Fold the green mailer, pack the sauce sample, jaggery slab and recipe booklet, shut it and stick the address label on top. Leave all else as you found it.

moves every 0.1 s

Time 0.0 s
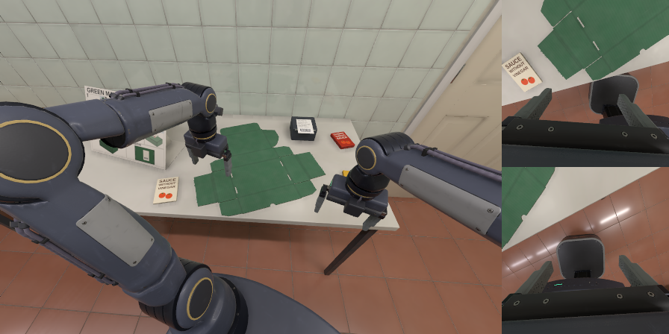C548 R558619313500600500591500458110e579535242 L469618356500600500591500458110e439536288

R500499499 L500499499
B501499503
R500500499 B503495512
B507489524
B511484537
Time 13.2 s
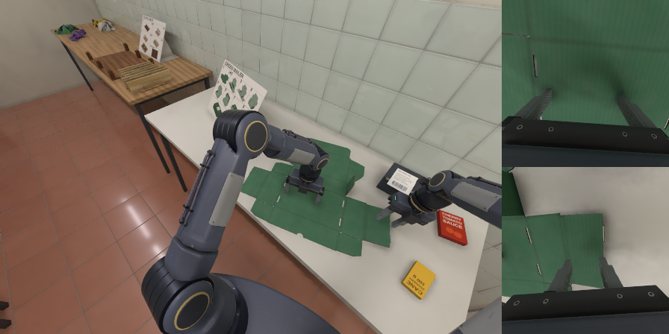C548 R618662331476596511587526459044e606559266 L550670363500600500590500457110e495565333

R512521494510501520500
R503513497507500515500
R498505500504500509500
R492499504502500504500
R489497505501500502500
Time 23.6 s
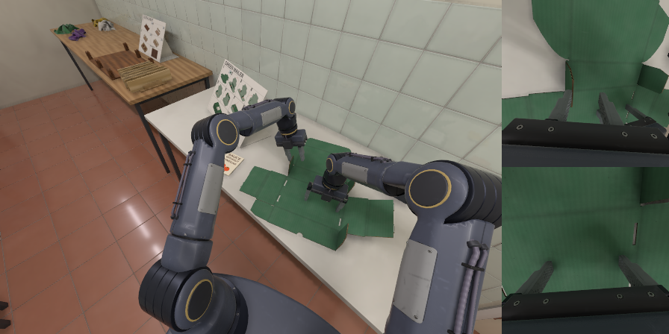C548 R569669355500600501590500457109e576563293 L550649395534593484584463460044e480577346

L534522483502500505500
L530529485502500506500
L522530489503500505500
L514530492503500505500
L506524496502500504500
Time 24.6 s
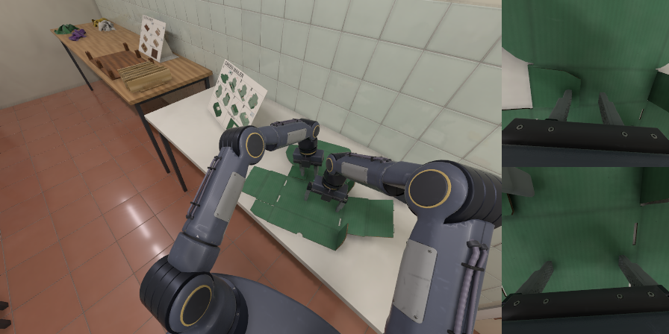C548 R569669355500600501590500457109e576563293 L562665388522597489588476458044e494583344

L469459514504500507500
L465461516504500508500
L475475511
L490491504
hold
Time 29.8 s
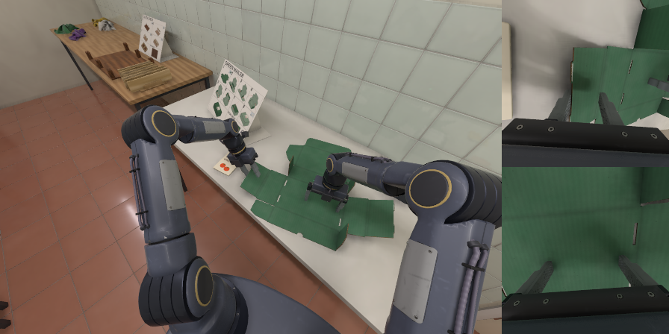C548 R569669354500600500590500457109e577563293 L504662386542588480580453462045e445569341

L513480493
L524477488501500502500
L534474483502500504500
L540471480503500506500
L540471480503500507500
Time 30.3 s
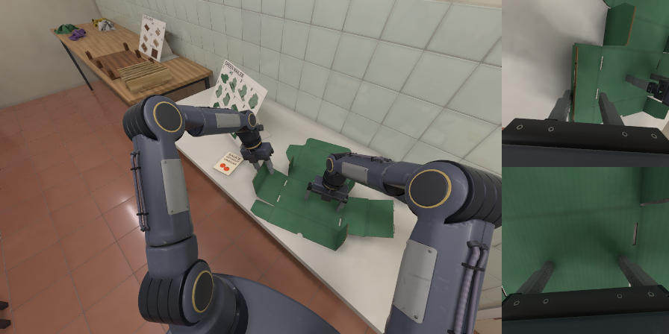C548 R569669355500600500590500457109e577563293 L518650379536592483583460461045e452560336

L534476484503500507500e521486491
L526482487503500507500
L515490492502500504500
hold
hold
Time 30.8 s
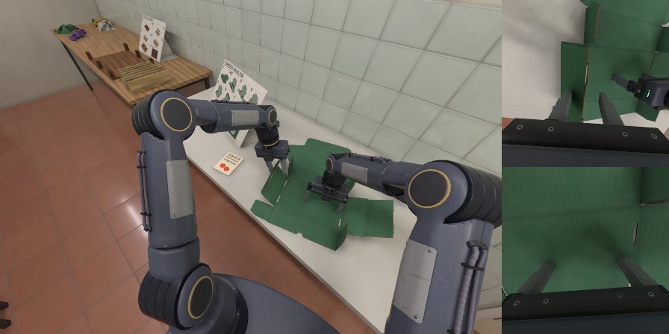C548 R569669355500600500590500457109e576563293 L526643375529595486585468459045e459555332

hold
L490502481501500502500
L479503463502500504500
L473503452502500504500
L472505453502501505500
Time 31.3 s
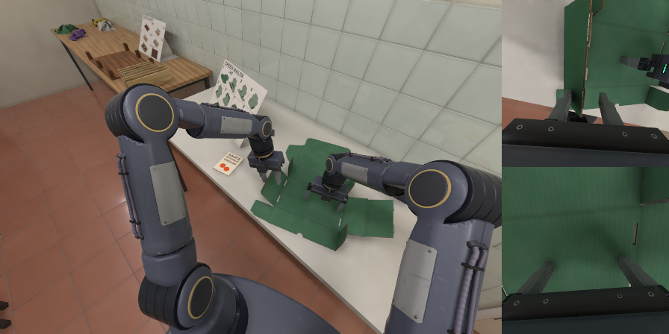C548 R569669355500600500590500457109e576563293 L518644361525596489587473458045e454549324

L471516465503500509500
L471528478505500512500
L477541491505500512500
L485545498504500509500
L493541500502500505500
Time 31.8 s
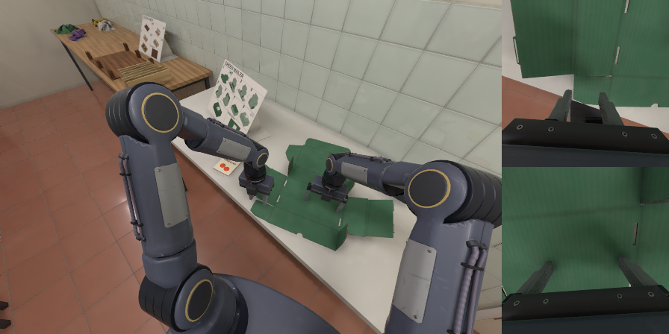C548 R569669355500600500590500457109e576563293 L507662353508600496590491457044e457547322

L497533499
L501522499
R499510497 L502513498
L504505498
L505502497
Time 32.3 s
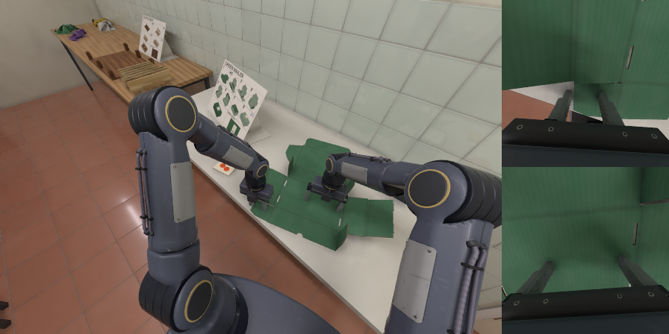C548 R569670355500600501590500457109e576563293 L507670353506600497590493457045e462551328

L507501496
L507501496
L505499497
L505496497
L505491497
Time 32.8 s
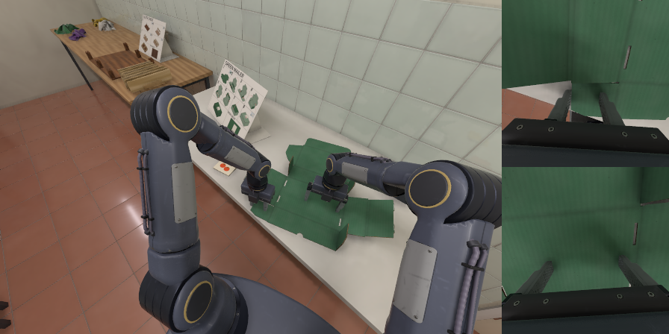C548 R569669354500600500590500457109e577563293 L508669353506600497590494457046e463550327

L505488497
L507484496498501496500
L508481495497501494500
L512476494495500489500
L516473492493500486500
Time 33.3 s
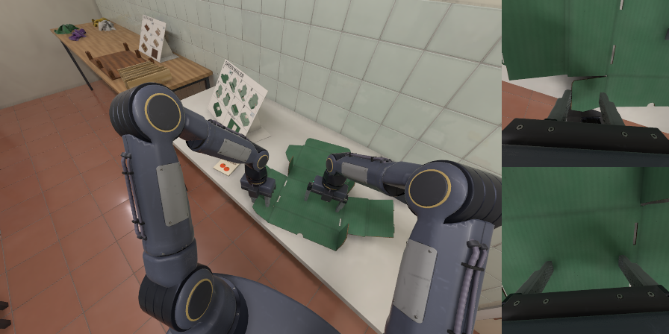C548 R569669355500600500590500457109e577563293 L510660351515599493589484458046e458548323

L522472490492500483500
L527475487492501483500
L532481484494501487500
L536490482497500492500
L539500481
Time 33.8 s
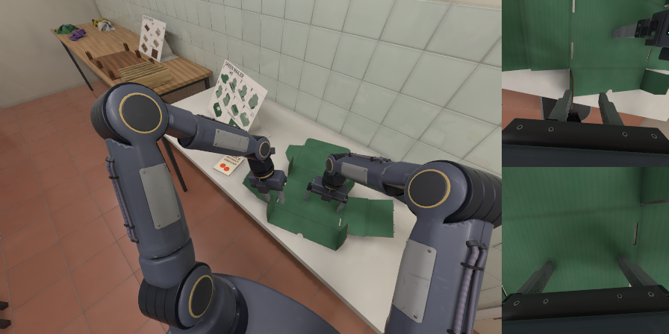C548 R569670355500600501591500457109e577563293 L524649345533593485584463460044e452547321

L538511481500500500500
R499510497499501500500 L533522483501501504500
L530528485503501505500e538510515
L521529490503500506500e536510512
L514530493503500505500e533510509
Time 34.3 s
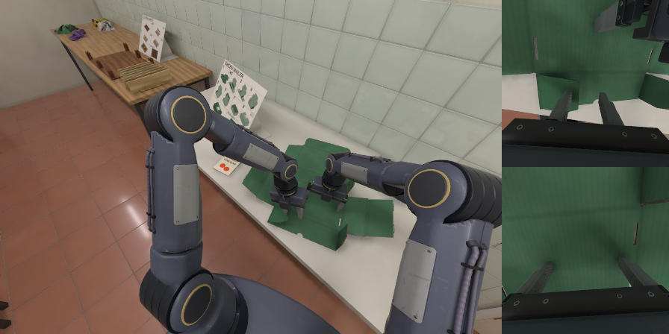C548 R569669355500600501591500457109e576563293 L538661338525596487587472458044e468550327

L507524496502500503500e523509506
L502516498e512506505
L499508500e504503504
L497503500500500501500e500501502
L490489504501500503500
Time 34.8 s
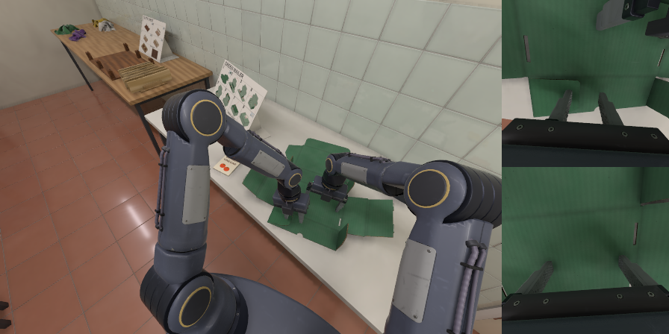C548 R569669355500600501590500457109e576563293 L539666338522597489587475458044e474552329

L479472509502500505500
L469460514504500506500
L464460516504500507500
L476476511502500505500
L490490505
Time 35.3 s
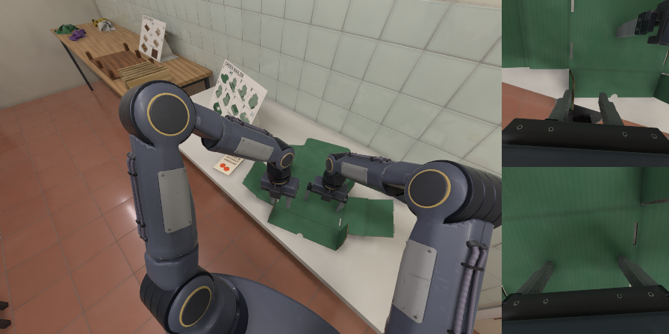C548 R569669355500600501590500457109e576563293 L526651344513599494589485457044e464544319

hold
L500500499500500501500
L500500499
hold
hold
hold
